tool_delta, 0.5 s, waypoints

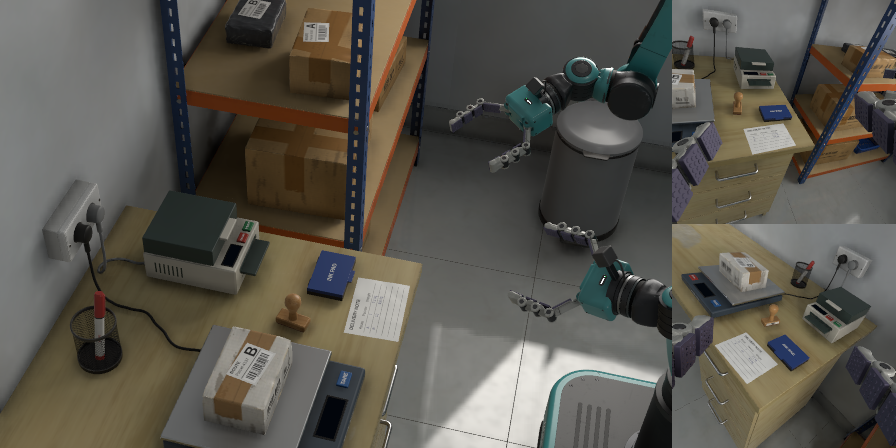R 275 1231 1508, -83 29 -47, -50 -4 86, 116. L 330 1180 1161, -76 22 61, 49 -43 76, 116. Camera 1516, 1 69 72, 100 -2 0

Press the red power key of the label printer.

R445498516500500500500 L450475513500500500500
